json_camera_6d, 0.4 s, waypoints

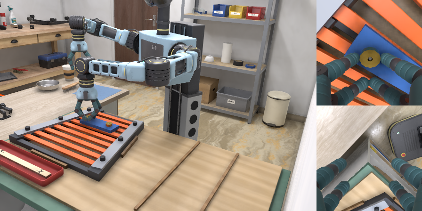R -406 -204 1485, -4 93 38, 96 -6 26, 60, tips 19 -38 131, 19 38 131, -19 37 131, -19 -38 131. L -297 49 1204, -3 96 28, 99 0 10, 26, tips 19 22 130, 19 -20 131, -19 -8 126, -19 7 127. Base. Camera 587, 4 -92 -38
{"right": {"position": [-0.406, -0.204, 1.485], "rotation": [-0.262, -0.373, 0.890, 0.964, -0.062, 0.258], "gripper": 0.060, "thumb": [0.019, -0.038, 0.131], "index": [0.019, 0.038, 0.131], "middle": [-0.019, 0.037, 0.131], "ring": [-0.019, -0.038, 0.131]}, "left": {"position": [-0.297, 0.049, 1.204], "rotation": [-0.095, -0.286, 0.954, 0.995, 0.004, 0.100], "gripper": 0.026, "thumb": [0.019, 0.022, 0.130], "index": [0.019, -0.020, 0.131], "middle": [-0.019, -0.008, 0.126], "ring": [-0.019, 0.007, 0.127]}, "base": [0.000, 0.000, 0.000]}

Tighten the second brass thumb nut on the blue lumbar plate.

{"right": {"position": [-0.407, -0.204, 1.486], "rotation": [-0.262, -0.373, 0.890, 0.964, -0.062, 0.258], "gripper": 0.060, "thumb": [0.019, -0.038, 0.131], "index": [0.019, 0.038, 0.132], "middle": [-0.019, 0.038, 0.131], "ring": [-0.019, -0.038, 0.131]}, "left": {"position": [-0.283, 0.044, 1.211], "rotation": [-0.830, -0.150, 0.538, 0.557, -0.292, 0.778], "gripper": 0.035, "thumb": [0.018, 0.025, 0.131], "index": [0.019, -0.025, 0.131], "middle": [-0.019, -0.023, 0.130], "ring": [-0.019, 0.024, 0.131]}, "base": [0.000, 0.000, 0.000]}
